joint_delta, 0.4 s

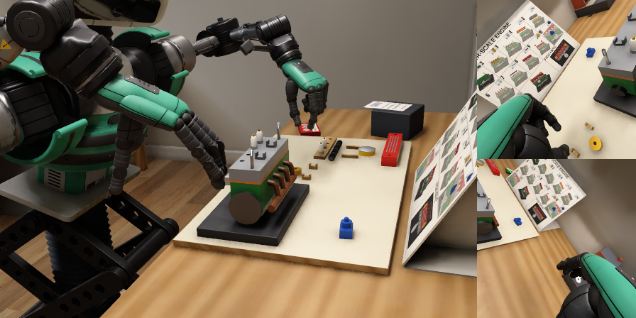R joints 122 93 -76 107 107 -83 -12, 458 -398 1028, 1 1 -100, 87 50 1, 96, tips 15 -12 123, 21 106 124, 4 106 125, -13 107 122, -28 104 102. L joints 129 77 -100 130 86 -64 29, 477 194 933, -1 -1 -100, -89 45 0, 11, tips 15 -28 125, 16 -65 126, 6 -43 74, -10 -40 66, -21 -39 60. Torso joints 143. Base. Camera 759 -907 1256, -35 87 -34, 93 36 -6

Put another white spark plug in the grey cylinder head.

R500500500500499500500500t500500500 L438616490443539550283499t500500500i500500500m500500500r500500500l500500499 B500500500
